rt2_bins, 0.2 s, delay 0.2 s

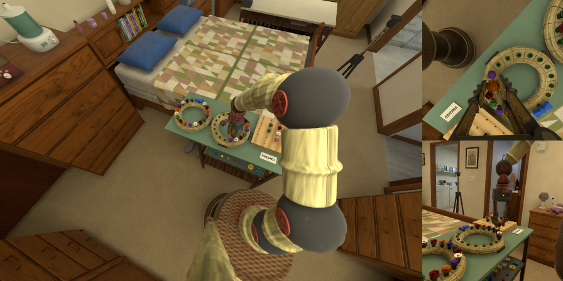R 497 192 933, 0 -1 -100, 78 63 -1, 29. Base. Camera 38 211 1717, 43 12 -89, 26 -97 0

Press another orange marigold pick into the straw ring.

0 126 135 125 128 127 126 210 128 128 128
